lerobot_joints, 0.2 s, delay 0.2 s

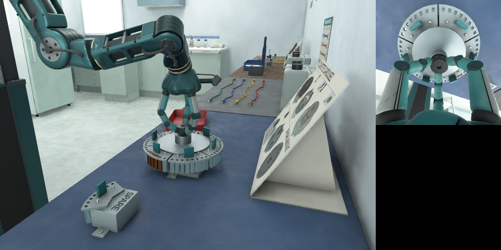R joints -15 20 84 39 -95 106, 469 176 109, 0 -1 -100, 11 -99 1, 30, tips 0 -23 151, 23 13 151, -18 10 149. Torso joints 835. Camera 797 -429 350, -43 84 -33, 89 46 0
{"j1.pos": -15.2, "j2.pos": 19.8, "j3.pos": 84.4, "j4.pos": 39.1, "j5.pos": -95.2, "j6.pos": 106.0, "grip.pos": 20, "thumb_x.pos": 0.0, "thumb_y.pos": -23.2, "thumb_z.pos": 151.1, "index_x.pos": 23.0, "index_y.pos": 13.3, "index_z.pos": 150.7, "middle_x.pos": -17.8, "middle_y.pos": 10.3, "middle_z.pos": 148.5, "t1.pos": 835.1}

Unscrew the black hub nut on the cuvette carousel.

{"j1.pos": -15.3, "j2.pos": 25.6, "j3.pos": 75.3, "j4.pos": 40.7, "j5.pos": -108.7, "j6.pos": 84.8, "grip.pos": 24, "thumb_x.pos": 0.0, "thumb_y.pos": -26.2, "thumb_z.pos": 151.5, "index_x.pos": 25.0, "index_y.pos": 14.9, "index_z.pos": 151.2, "middle_x.pos": -19.1, "middle_y.pos": 11.0, "middle_z.pos": 148.8, "t1.pos": 834.9}
